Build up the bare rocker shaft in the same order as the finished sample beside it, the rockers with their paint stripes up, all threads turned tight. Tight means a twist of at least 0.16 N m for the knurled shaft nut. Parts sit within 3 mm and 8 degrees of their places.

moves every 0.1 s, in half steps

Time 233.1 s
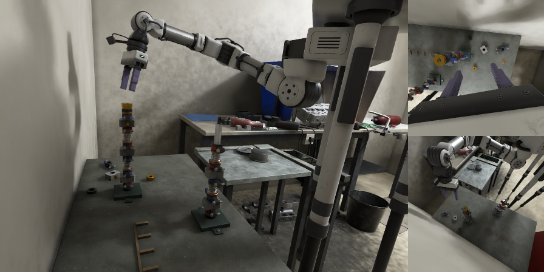C514 R430514455482597486439500579065e522471501

R460540529506538494500
R462546526503538495500
R466550524503536495500
R470556517503536495500
R472558511503538495500
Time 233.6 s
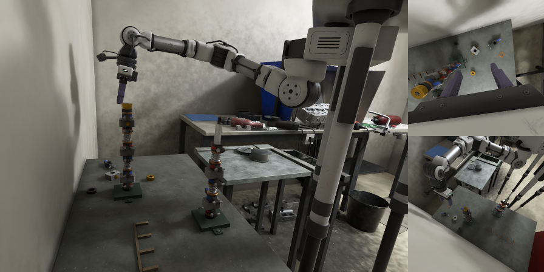C514 R421528461485599495470500595065e515475496

R478562505504538493500
R480564502503538492500
R485566498501536494500
R487568494500536496500
R491570492500538493500
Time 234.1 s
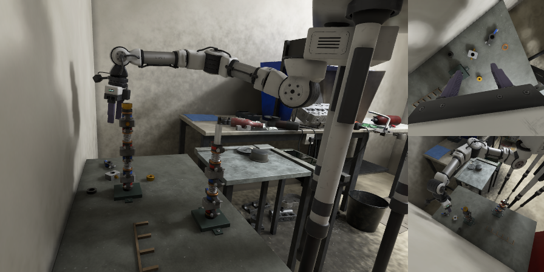C514 R417546461490600501505500600065e508481490

R492572490500538493500
R493576489500536493500
R497580486499536494500
R499586487499538494500
R501590487497536493500
